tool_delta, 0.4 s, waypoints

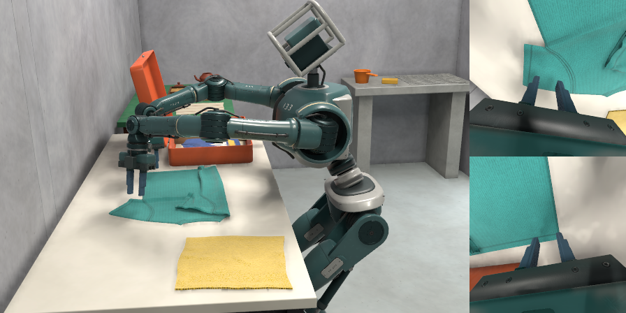R -332 647 1939, -1 99 11, -99 1 -13, 34. L -332 626 1624, -9 98 -20, 89 -1 -45, 33. Base. Camera 688, -1 31 95, 100 3 0

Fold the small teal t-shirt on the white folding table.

R502500522500500500500 L498471539500494496500
